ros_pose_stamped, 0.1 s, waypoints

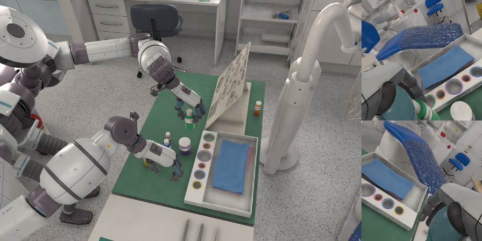R 725 -344 175, -1 0 -100, 97 -23 -1, 45, tips 21 25 153, 30 91 154, 6 91 155. L 809 -56 158, 0 0 -100, -98 22 0, 34, tips 22 -29 153, 30 -83 154, 6 -85 154. Base. Camera 838 -870 999, -6 69 -73, 100 4 -4
right_pose: {position: {x: 0.7251, y: -0.3439, z: 0.1745}, orientation: {x: -0.783, y: -0.622, z: 0.005, w: 0.001}}
right_gripper: {position: 0.0453}
right_thumb: {thumb_x: 0.0209, thumb_y: 0.0251, thumb_z: 0.1534}
right_index: {index_x: 0.0297, index_y: 0.0909, index_z: 0.1545}
right_middle: {middle_x: 0.0056, middle_y: 0.0906, middle_z: 0.1547}
left_pose: {position: {x: 0.8085, y: -0.0562, z: 0.1583}, orientation: {x: 0.625, y: -0.780, z: -0.003, w: 0.000}}
left_gripper: {position: 0.0340}
left_thumb: {thumb_x: 0.0216, thumb_y: -0.0294, thumb_z: 0.1532}
left_index: {index_x: 0.0297, index_y: -0.0828, index_z: 0.1544}
left_middle: {middle_x: 0.0059, middle_y: -0.0849, middle_z: 0.1540}
base: {forward: 0.0000, left: 0.0000, turn_left: 0.000}

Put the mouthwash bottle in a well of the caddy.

right_pose: {position: {x: 0.7257, y: -0.3445, z: 0.1746}, orientation: {x: -0.783, y: -0.622, z: 0.002, w: 0.000}}
right_gripper: {position: 0.0447}
right_thumb: {thumb_x: 0.0210, thumb_y: 0.0249, thumb_z: 0.1534}
right_index: {index_x: 0.0296, index_y: 0.0905, index_z: 0.1552}
left_pose: {position: {x: 0.8812, y: -0.0598, z: 0.1381}, orientation: {x: 0.626, y: -0.780, z: -0.001, w: 0.001}}
left_gripper: {position: 0.0196}
left_thumb: {thumb_x: 0.0225, thumb_y: -0.0386, thumb_z: 0.1514}
left_index: {index_x: 0.0292, index_y: -0.0776, index_z: 0.1527}
left_middle: {middle_x: 0.0061, middle_y: -0.0818, middle_z: 0.1532}
base: {forward: -0.0001, left: 0.0000, turn_left: 0.000}
